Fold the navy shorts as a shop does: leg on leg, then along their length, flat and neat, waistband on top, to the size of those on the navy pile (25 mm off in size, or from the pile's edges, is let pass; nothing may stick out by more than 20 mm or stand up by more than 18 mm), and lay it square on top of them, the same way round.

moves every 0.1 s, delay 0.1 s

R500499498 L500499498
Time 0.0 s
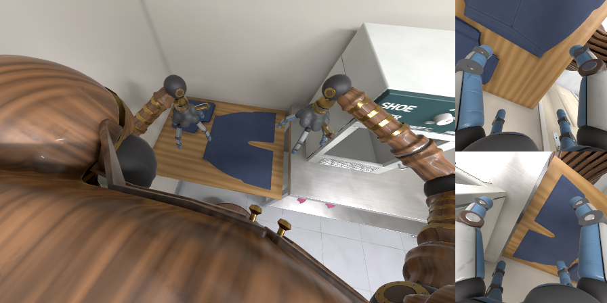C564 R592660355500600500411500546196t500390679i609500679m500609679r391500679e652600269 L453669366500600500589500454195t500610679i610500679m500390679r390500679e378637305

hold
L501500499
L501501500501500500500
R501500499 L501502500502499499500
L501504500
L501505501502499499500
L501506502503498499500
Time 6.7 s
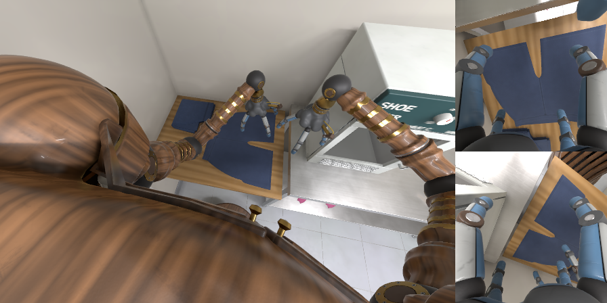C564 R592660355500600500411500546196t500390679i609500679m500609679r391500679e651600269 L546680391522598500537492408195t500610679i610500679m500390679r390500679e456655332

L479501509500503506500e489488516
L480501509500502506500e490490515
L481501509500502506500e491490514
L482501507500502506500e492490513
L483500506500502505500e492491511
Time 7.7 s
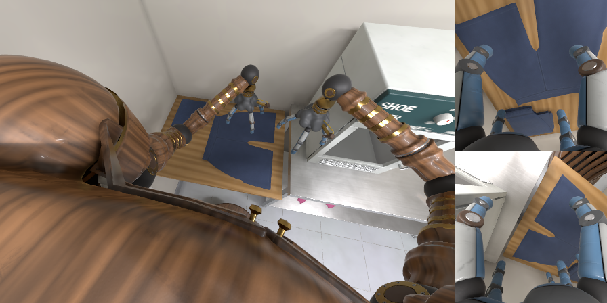C564 R592660354500600500411500546196t500390679i609500679m500609679r391500679e651600269 L527682400502600500531499405195t500610679i610500679m500390679r390500679e445647343

L495500500
L497499500
hold
hold
hold
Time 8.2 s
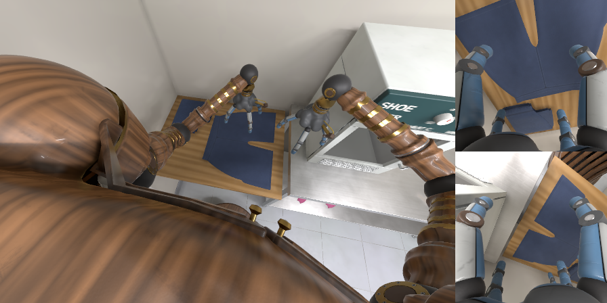C564 R592660354500600500411500546196t500390679i609500679m500609679r391500679e651600269 L525682401500600500531500405195t500610679i610500679m500390679r390500679e444646343

hold
hold
L499499498
hold
L499499498
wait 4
R499499501501499500500
R497499505502497500500e495507503
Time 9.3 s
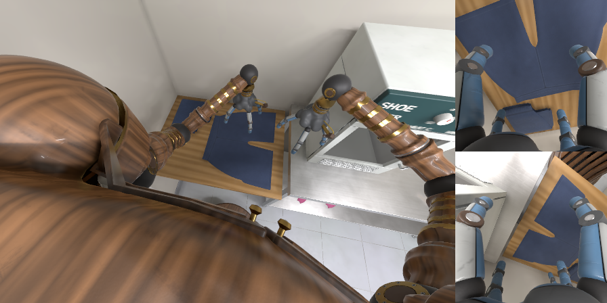C564 R592660355500600500411500545196t500390679i609500679m500609679r391500679e651600269 L525682400500600500531500405195t500610679i610500679m500390679r390500679e444647343

R496499508502495500500e492512505
R495500511503494500500e490515505
R494501513504493500500e488517505
R494501515504492500500e486519506
R494502516504490500500e484522506
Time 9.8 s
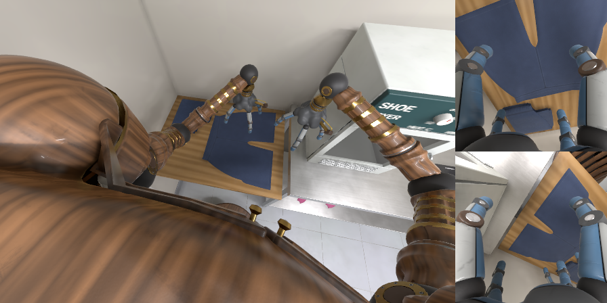C564 R590661361499600505406497535196t500390679i609500679m500609679r391500679e647606271 L525682400500600500531500405195t500610679i610500679m500390679r390500679e444647343

R494503516505490500500e482524505
R496504516505490499500e480526504
R496506515504489499500e477528504
R497509513504489499500e476529503
R498512511504489498500e475529502
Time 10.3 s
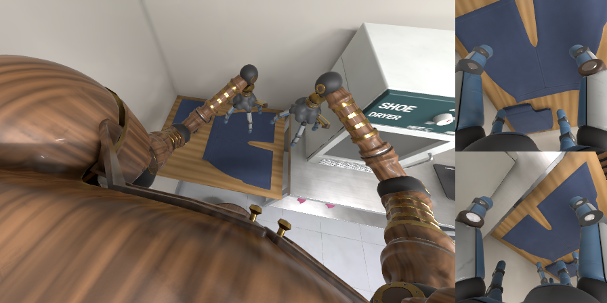C564 R588663371497599512401495515196t500390679i609500679m500609679r391500679e637620273 L525682400500600500531500405195t500610679i610500679m500390679r390500679e444647343

R499515509503490498500e473529501
R500518506501490498500e472528500
R501521502500490497500e472527498
R501523498500490497500e472526496
R502524495499491497500e472524495
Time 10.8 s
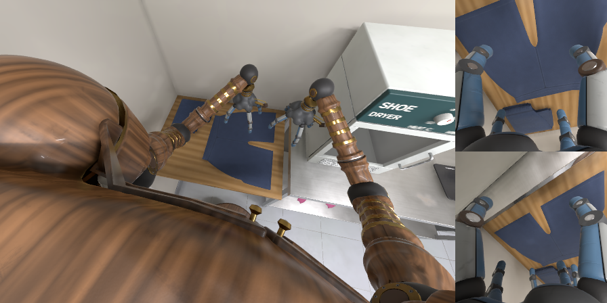C564 R588675375497599512400498492196t500390679i609500679m500609679r391500679e620638271 L525682400500600500531500405195t500610679i610500679m500390679r390500679e444647343

R502526492498492498500e473522495
R502526490497492498500e475520494
R502525488496493497500e477517495
R501524488496493498500e480515495
R501522488497494499500e483512495
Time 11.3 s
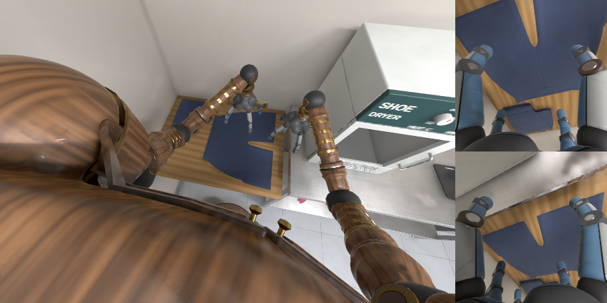C564 R589688370499600506402500478196t500390679i609500679m500609679r391500679e608648268 L525682400500600500531500405195t500610679i610500679m500390679r390500679e444647343

R501519488497495499500e486510495
R500515489497496498500e488507497
R500511491498497499500e491505498
R500507493498498499500e495502500
hold
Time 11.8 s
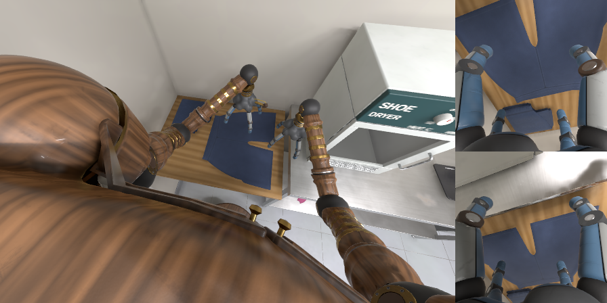C564 R589697365500600500405500470196t500390679i609500679m500609679r391500679e600654264 L525682400500600500531500405195t500610679i610500679m500390679r390500679e444647343

R500501498
hold
hold
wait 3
R500498498
hold
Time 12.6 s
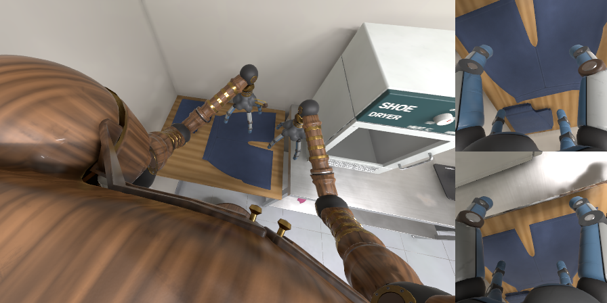C564 R589697365500600500405500469196t500390679i609500679m500609679r391500679e600654264 L525682400500600500531500405195t500610679i610500679m500390679r390500679e444647343

hold
hold
R500499498 B502501502
B508504509
B516509518
R500501502500500500500 B524513527
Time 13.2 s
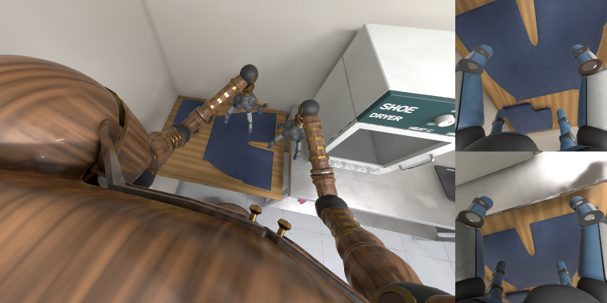C563 R589697365500600500405500469196t500390679i609500679m500609679r391500679e600654265 L525682401500600500531500405195t500610679i610500679m500390679r390500679e444647345

B531517534
R498500502 B536520540
B538522543
B538522543
B535520540
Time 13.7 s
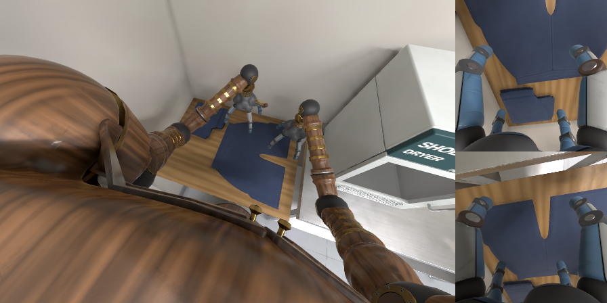C564 R589698365500600500405500469196t500390679i609500679m500609679r391500679e600654264 L525683400500600500531500405195t500610679i610500679m500390679r390500679e444646343

B530518536
B524514529
B517509520
B509504510
hold
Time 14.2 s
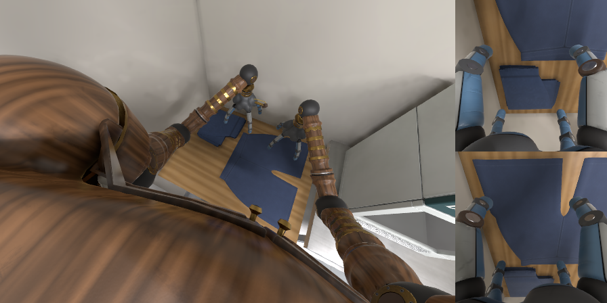C564 R590697363500600500405500469196t500390679i609500679m500609679r391500679e601654262 L525683399501600499531499405195t500610679i610500679m500390679r390500679e445647341

hold
hold
hold
hold
hold
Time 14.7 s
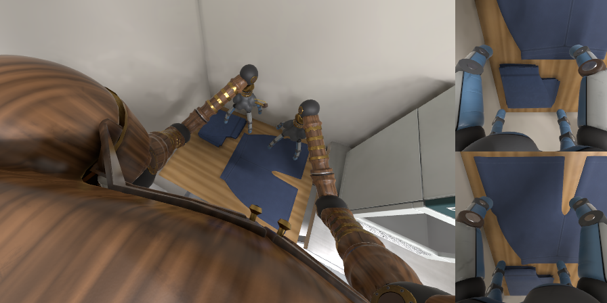C563 R589697365500600500405500470196t500390679i609500679m500609679r391500679e600654265 L525682401500600500531500405195t500610679i610500679m500390679r390500679e444647344

hold
hold
R501499498t500501500i499500500m500499500r501500500 Lt500499500i499500500m500501500r501500500
Rt500503501i495500502m500495502r505500502 L501500498t500496501i495500502m500505502r505500502e497494506
R503500499t500514504i479500506m500479506r521500506 L501501499t500486504i479500506m500521506r521500506e495492508
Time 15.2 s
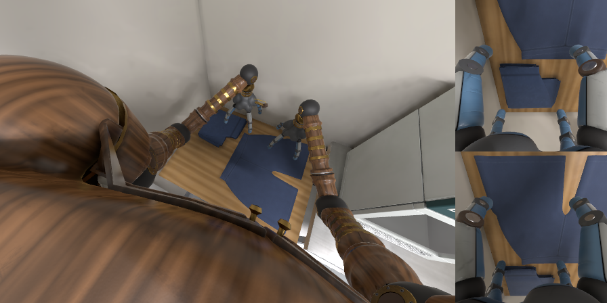C564 R589697364500600500405500469196t500391679i609500679m500609679r391500679e600654264 L525682400500600500531500405195t500609679i610500679m500390679r391500679e444647343

R504501500500500499500t500504500i496500500m500496500r504500500 L500501500500500499500t500496500i496500500m500504500r504500500e495493507
R505502500t500501498 L501502499e496495506
R505501499499500499500t500497497i506500496m500506496r494500496 L501503499499500499500t500503497i506500496m500494496r494500496e496495506
R507501499t500502499i501500498m500501498r499500498 L502504498t500499499i500500498m500500498r500500498e497495506
R508502500500500499500t500505500i498500499m500498499r502500499 L503504498499500498500t500495500i497500499m500503499r503500499e497495505
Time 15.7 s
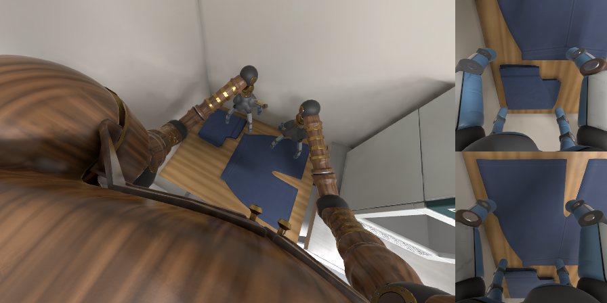C564 R592698365501600499405501469186t500397679i602500680m500602680r398500680e601654264 L525684400501600499531499405186t500603679i603500680m500397680r397500680e441644346

R509503500500500498500t500507500i496500500m500496500r504500500 L502504498t500493500i496500500m500504500r504500500e496495504
R509503500t500505500i496500500m500496500r504500500 L502505499500500498500t500495500i495500500m500505500r505500500e497495504
R510503500499500498500i496500500m500496500r504500500 L502506499499500498500i495500500m500505500r505500500e499498502
R511504501t500503500i496500500m500496500r504500500 L503506499499500498500t500497500i495500500m500505500r505500500e501500500
R512504501499500498500t500501500i496500500m500496500r504500500 L504507498499500498500t500496500i495500500m500505500r505500500
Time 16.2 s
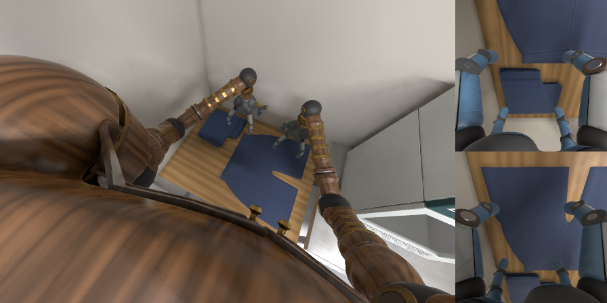C564 R597700365504600498405503469173t500405679i597500679m500597679r403500679e603653265 L527687400504600498531497405172t500596679i596500679m500404679r404500679e438642347

R513504500499500498500t500504500i496500500m500496500r504500500 L503507497499500498500t500496500i495500500m500505500r505500500
R513504500499500498500t500507500i496500500m500496500r504500500 L503508498499500498500t500493500i495500500m500505500r505500500
R513505501500500498500t500504500i493500500m500493500r507500500 L504508498499500498500t500496500i495500500m500505500r505500500
R513505501500500498500t500507500i495500500m500495500r505500500 L504508498499500498500t500494500i495500500m500505500r505500500
R514505501499500497500t500502500i495500500m500495500r505500500 L504508498500500497500t500497500i495500500m500505500r505500500
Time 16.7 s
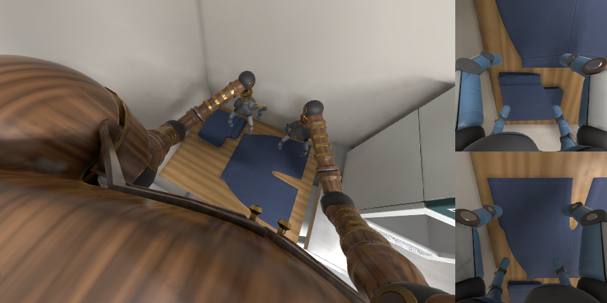C564 R605704367508600496405506469158t500412679i589500679m500589679r411500679e605651266 L529693400508600495531493405156t500588679i588500679m500412679r412500679e439645345

R514504501499500497500t500506500i495500500m500495500r505500500 L504509498499500497500t500497500i495500500m500505500r505500500
R514505501499500498500t500507500i495500500m500495500r505500500 L503509498499500498500t500497500i495500500m500505500r505500500
R515506501499500498500i495500500m500495500r505500500 L504509499499500498500t500497500i495500500m500505500r505500500
R516506501499500497500t500502500i495500500m500495500r505500500 L504509499499500497500t500496500i495500500m500505500r505500500
R516505501499500497500t500504500i495500500m500495500r505500500 L504510498499500497500t500492500i495500500m500505500r505500500
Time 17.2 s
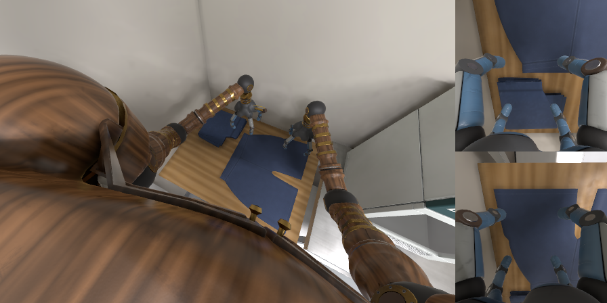C564 R613707368512599493405510469142t500421679i582500679m500582679r418500679e607648269 L531698400513599493530489405143t500583679i581500679m500419679r419500679e440647342

R515505501499500497500t500502500i495500500m500495500r505500500 L504510498499500497500t500495500i495500500m500505500r505500500
R515505501499500497500t500506500i495500500m500495500r505500500 L504509498t500493500i495500500m500505500r505500500
R515505502500500497500t500503500i495500500m500495500r505500500 L504509499500500498500t500497500i495500500m500505500r505500500e501500501
R516505501500500497500t500506500i495500500m500495500r505500500 L504510498499500497500i495500500m500505500r505500500
R515505501499500498500t500503500i495500500m500495500r505500500 L503509498499500497500t500496500i495500500m500505500r505500500
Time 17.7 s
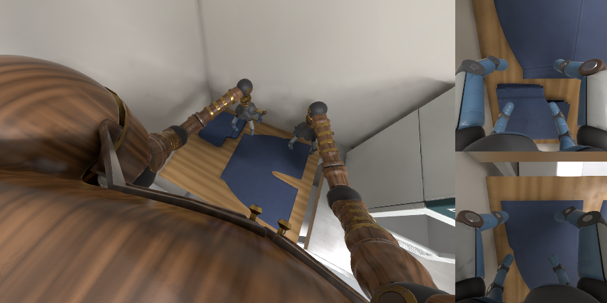C564 R621710369517598491406514469130t500426679i575500679m500575679r425500679e609646271 L534703399517598491529487405128t500574679i574500679m500426679r426500679e440648341

R515505501499500498500t500504500i495500500m500495500r505500500 L504509498499500497500i495500500m500505500r505500500
R515505501499500497500t500505500i495500500m500495500r505500500 L504509498499500497500t500495500i495500500m500505500r505500500
R515505501499500497500i495500500m500495500r505500500 L504509498499500498500t500495500i495500500m500505500r505500500
R514505501499500498500t500505500i495500500m500495500r505500500 L503509499499500498500t500495500i495500500m500505500r505500500
R513505501500500498500t500505500i495500500m500495500r505500500 L503509499499500498500t500495500i495500500m500505500r505500500
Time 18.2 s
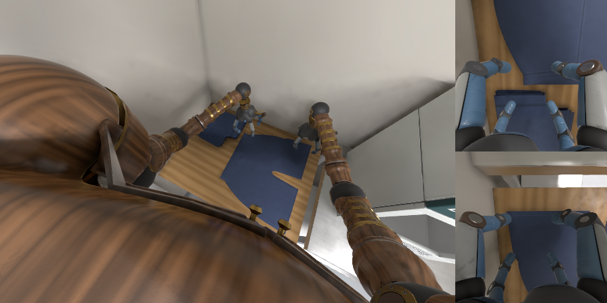C564 R630713370521597488407517468116t500433679i568500679m500568679r432500679e611643274 L536709399521597489529483406115t500568679i567500679m500433679r433500679e441649339

R513504501500500497500t500505500i495500500m500495500r505500500 L503508499499500498500t500495500i495500500m500505500r505500500
R513504501499500497500t500505500i495500500m500495500r505500500 L503507498500500498500t500495500i495500500m500505500r505500500
R512504500499500498500t500505500i495500500m500495500r505500500 L503507498500500497500t500495500i495500500m500505500r505500500
R511504500500500498500t500505500i495500500m500495500r505500500 L503507498t500495500i495500500m500505500r505500500
R511503500500500498500t500505500i495500500m500495500r505500500 L502507499499500498500t500495500i495500500m500505500r505500500
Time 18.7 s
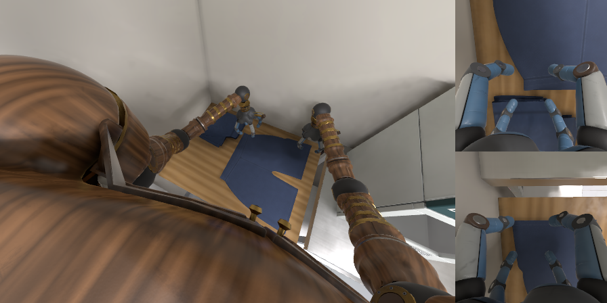C564 R637716371525596486407520468101t500440679i561500679m500561679r439500679e612640276 L538714399525596487528480406100t500560679i560500679m500440679r440500679e442651337

R510503500499500498500t500505500i495500500m500495500r505500500 L503506499499500498500t500495500i495500500m500505500r505500500
R509503501t500505500i495500500m500495500r505500500 L503505498499500498500t500495500i495500500m500505500r505500500
R508503500500500498500t500505500i495500500m500495500r505500500 L502505498t500495500i495500500m500505500r505500500
R508502500t500505500i495500500m500495500r505500500 L501505499500500499500t500495500i495500500m500505500r505500500
R507501500500499499500t500505500i495500500m500495500r505500500 L501504499500500499500t500495500i495500500m500505500r505500500
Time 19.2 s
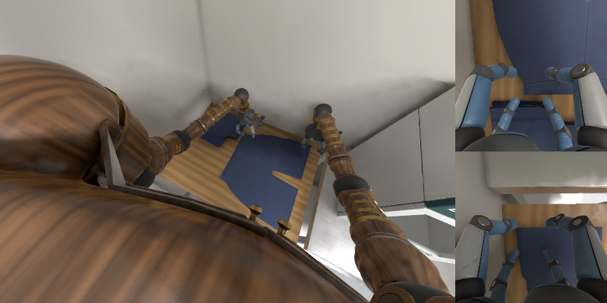C564 R643719372528595485408523468086t500449679i554500679m500554679r446500679e612638279 L540718398528595485527477406085t500552679i552500679m500448679r448500679e444652337

R506501499t500505500i495500500m500495500r505500500 L501503498500500499500t500496499i495500499m500505499r505500499e501497504
R504501499500500499500t500504500i495500500m500495500r505500500 L501502498500500499500t500487496i482500494m500518494r518500494
R503500500i495500500m500495500r505500500 L501501499t500496500i496500500m500504500r504500500
R502500499500500499500t500507498i490500497m500490497r510500497 Lt500494499i492500498m500508498r508500498
Rt500513496i482500494m500482494r518500494 L500500499t500486495i481500493m500519493r519500493
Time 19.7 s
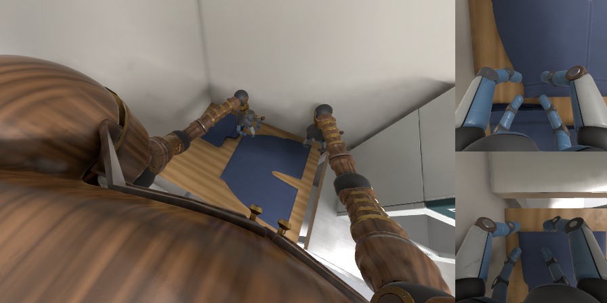C564 R646720373530594485408524468071t500456679i546500679m500546679r454500679e613636281 L541720398530594485527476407059t500540677i538500676m500462676r462500676e444652337

Rt500499501i500500501m500500501r500500501 Lt500503501i504500502m500496502r496500502
R500499499t500494502
Ri509500503m500509503r491500503
hold
R500500498t500498500i503500500m500503500r497500500 L500500499t500502500i504500500m500496500r496500500
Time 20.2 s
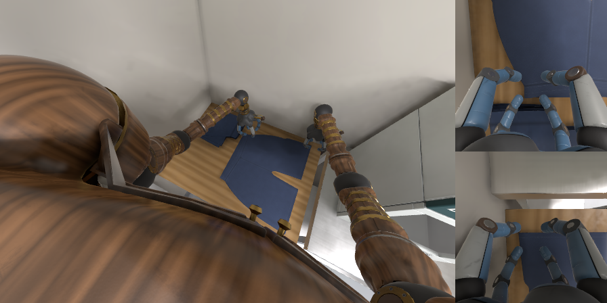C564 R647720373530594485409524468067t500457679i543500679m500543679r457500679e613636281 L541720398530594485527476407066t500543678i543500679m500457679r458500679e444652337

R500504499t500498500 L500504499
R500509499t500497500i503500500m500503500r497500500 L500509499t500503500i503500500m500497500r497500500
R500511499 L501512500
R500512499t500498500i503500500m500503500r497500500 L501512500t500503500i503500500m500497500r497500500
R500512500t500498500 L500511500
